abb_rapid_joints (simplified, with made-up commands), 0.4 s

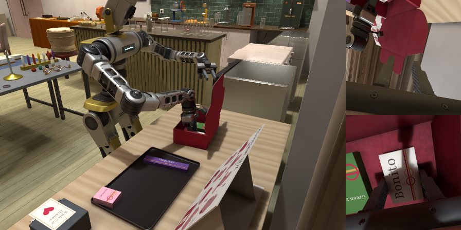R joints 61 20 -83 84 53 -79 66, 480 -55 808, 19 0 -98, 0 -100 0, 56. L joints 16 62 -19 105 122 -42 119, 485 221 1016, 50 -82 -28, 85 52 0, 33. Torso joints 437. Base. Camera 784 -1081 1445, -33 83 -45, 93 38 0
T_ROB_R: MoveAbsJ [60.9,19.8,-83.4,84.3,53.4,-79.2,66.0], v10, fine, tool0;
T_ROB_R: g_MoveTo 56.5;
T_ROB_L: MoveAbsJ [15.8,62.3,-18.9,104.9,121.9,-42.3,118.6], v10, fine, tool0;
T_ROB_L: g_MoveTo 33.2;
Set_torso [436.6];
Set_base [0.0,0.0,0.0];

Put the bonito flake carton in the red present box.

T_ROB_R: MoveAbsJ [59.8,19.2,-83.8,82.5,52.6,-77.6,65.5], v30, fine, tool0;
T_ROB_R: g_MoveTo 73.2;
T_ROB_L: MoveAbsJ [16.0,62.2,-19.1,104.7,121.8,-42.4,118.7], v10, fine, tool0;
Set_base [-0.1,0.0,0.0];
